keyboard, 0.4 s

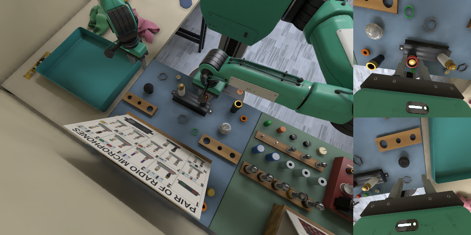R -190 572 454, -1 100 0, -85 -1 53, 52. L 99 619 315, 1 100 -1, -85 1 53, 34. Base. Camera 745, -4 94 33, 100 4 0

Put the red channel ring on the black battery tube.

L> f7 x34
